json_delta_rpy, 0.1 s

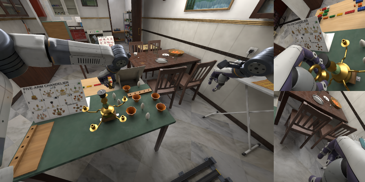R 541 -419 1178, 9 -2 -100, 98 -17 9, 26, tips 15 18 124, 15 76 125, 7 43 74, -10 40 66, -21 39 59. L 585 159 1148, 0 -1 -100, -46 -89 1, 21, tips 15 -28 124, 24 -64 125, 6 -64 125, -10 -43 56, -22 -42 51. Base. Head 0 40. Camera 135 0 1478, 77 0 -64, 0 -100 0

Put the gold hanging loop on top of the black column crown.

{"right": {"grip": 0.28}, "left": {"position": {"x": 6.6, "y": 21.0, "z": -5.2}, "rotation": {"roll": -0.1, "pitch": 0.1, "yaw": -1.5}, "grip": 0.06}}
